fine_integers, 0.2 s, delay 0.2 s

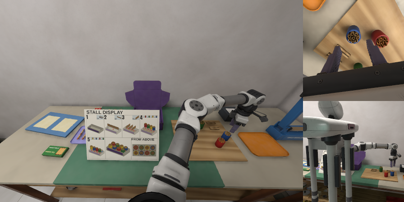R 676 -503 980, 0 0 -100, -86 51 0, 55. Base. Camera 257 0 1482, 81 0 -58, 0 -100 0
67570,-50344,98010,-15499,27324,-6,5525,0,0,0

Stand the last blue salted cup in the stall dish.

67464,-50581,93231,-15481,27286,124,5525,-9,-7,0
